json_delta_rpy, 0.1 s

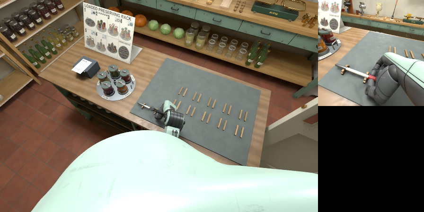R 477 -129 16, 22 42 -88, 72 -68 -14, 1, tips 23 41 128, 24 70 131, 8 53 80, -13 49 72. Head -17 60. Camera 94 -19 796, 48 -14 -87, -29 -96 0

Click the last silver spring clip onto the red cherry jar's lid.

{"arm": {"position": {"x": 1.0, "y": 0.5, "z": 8.8}, "rotation": {"roll": -0.5, "pitch": 0.2, "yaw": -0.1}, "grip": 0.00, "middle": {"middle_x": 0.0, "middle_y": 0.0, "middle_z": -1.4}, "ring": {"ring_x": 0.0, "ring_y": 1.2, "ring_z": -2.8}}}
